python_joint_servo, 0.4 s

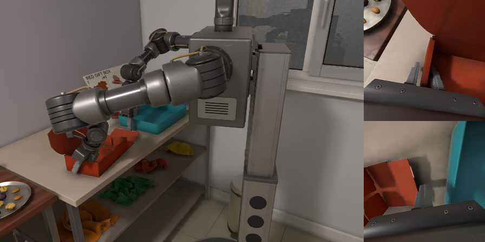R joints 90 34 -123 97 -48 -4 -22, 521 -244 32, 7 14 -99, -10 -98 -15, 0. L joints 77 20 -107 94 -58 -45 -29, 587 136 27, 53 1 -85, -10 -99 -7, 26. Torso joints 823. Base. Camera -33 982 649, 20 -89 -40, -98 -22 -1
right.servo_j([1.570, 0.588, -2.147, 1.701, -0.844, -0.066, -0.383])
right.gripper.move(0.000)
left.servo_j([1.336, 0.344, -1.875, 1.648, -1.007, -0.782, -0.502])
left.gripper.move(0.026)
torso.move(0.823)
base.move(0.000, 0.000, 0.000)

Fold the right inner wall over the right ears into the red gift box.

right.servo_j([1.549, 0.566, -2.147, 1.658, -0.832, -0.058, -0.405])
left.servo_j([1.296, 0.355, -1.930, 1.658, -0.862, -0.901, -0.577])
torso.move(0.821)
